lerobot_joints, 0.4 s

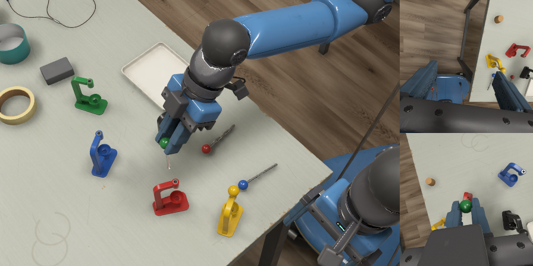R joints 12 8 102 1 -78 -1, 585 -320 224, 52 -10 -85, -19 -98 0, 20. L joints -21 26 93 7 -106 -160, 576 -3 296, 18 -20 -96, -8 -98 19, 94. Torso joints 831. Camera 899 84 1076, -37 -38 -85, -71 70 -1
{"right_j1.pos": 12.0, "right_j2.pos": 7.9, "right_j3.pos": 101.8, "right_j4.pos": 0.8, "right_j5.pos": -77.9, "right_j6.pos": -0.9, "right_grip.pos": 21, "left_j1.pos": -21.0, "left_j2.pos": 26.4, "left_j3.pos": 93.1, "left_j4.pos": 7.2, "left_j5.pos": -105.6, "left_j6.pos": -159.6, "left_grip.pos": 100, "t1.pos": 831.4}

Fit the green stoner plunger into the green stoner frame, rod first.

{"right_j1.pos": 22.9, "right_j2.pos": 11.3, "right_j3.pos": 98.6, "right_j4.pos": 1.4, "right_j5.pos": -78.8, "right_j6.pos": -2.0, "right_grip.pos": 0, "left_j1.pos": -21.0, "left_j2.pos": 26.4, "left_j3.pos": 93.1, "left_j4.pos": 7.2, "left_j5.pos": -105.6, "left_j6.pos": -159.6, "left_grip.pos": 100, "t1.pos": 831.4}
